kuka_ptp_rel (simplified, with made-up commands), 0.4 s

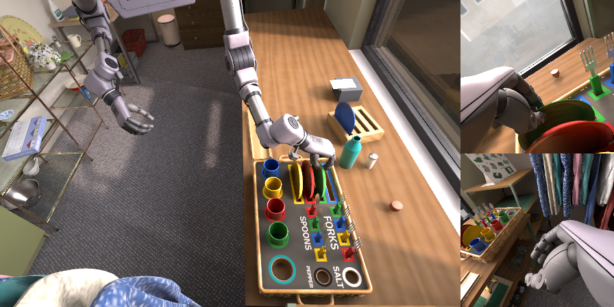R joints -59 3 139 40 -40 15, 177 -156 273, 9 72 -69, 96 -25 -14, 26, tips 15 26 125, 22 67 125, 5 67 125, -13 68 122, -33 68 109. L joints 13 0 56 -53 -57 96, 527 379 149, 16 15 -98, -35 -92 -19, 0, tips 15 -39 124, 21 -53 125, 5 -53 125, -11 -40 61, -27 -38 55. Torso joints 712. Base. Camera 913 -26 851, -63 14 -77, 32 94 -9

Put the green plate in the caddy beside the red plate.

R: GRIP(25.8)
L: PTP_REL {A1 -0.36, A2 0.13, A3 0.86, A4 0.40, A5 -0.25, A6 -0.53}
L: GRIP(0.2)
L: SET_ring({ring_x -0.1, ring_y -1.0, ring_z -3.3})
L: SET_little({little_x 0.0, little_y -1.0, little_z -2.4})
